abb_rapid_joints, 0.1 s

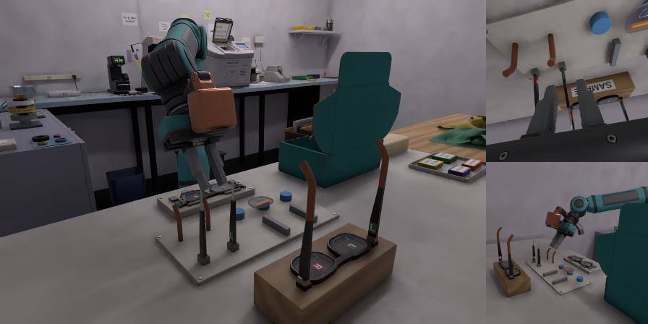R joints 20 -22 124 26 48 -45, 535 -97 102, 59 13 -79, -21 98 0, 24. Camera 1012 -262 304, -86 40 -32, 43 91 0
MoveAbsJ [20.2,-22.2,123.9,25.9,48.4,-44.6], vmax, fine, tool0;
g_MoveTo 24.0;

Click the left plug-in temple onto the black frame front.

MoveAbsJ [17.4,-16.6,121.3,26.1,44.6,-43.9], vmax, fine, tool0;
